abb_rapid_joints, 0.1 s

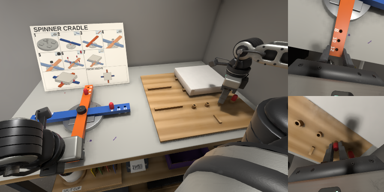R joints 80 119 -89 108 -88 82 -26, 202 -567 43, 0 0 -100, 26 -97 0, 17. L joints 110 14 -119 120 -107 55 -98, 370 -10 27, 30 -17 -94, -49 -87 0, 36. Torso joints 378. Base. Head -40 40. Camera 105 -55 401, 58 -49 -64, -65 -76 0
T_ROB_R: MoveAbsJ [80.1,118.7,-88.8,107.9,-87.8,81.5,-26.1], vmax, fine, tool0;
T_ROB_R: g_MoveTo 16.7;
T_ROB_L: MoveAbsJ [109.9,13.9,-118.6,119.9,-106.7,55.5,-97.8], vmax, fine, tool0;
T_ROB_L: g_MoveTo 35.8;
Set_torso [378.1];
Set_base [0.0,0.0,0.0];
Set_head [-40.3,40.2];

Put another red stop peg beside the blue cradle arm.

T_ROB_R: MoveAbsJ [80.1,118.8,-88.5,107.9,-87.7,81.8,-26.1], vmax, fine, tool0;
T_ROB_R: g_MoveTo 0.0;
T_ROB_L: MoveAbsJ [109.9,13.9,-118.7,120.0,-106.9,55.5,-97.6], vmax, fine, tool0;
T_ROB_L: g_MoveTo 1.3;
Set_base [-0.2,0.0,0.0];
Set_head [-40.2,40.2];
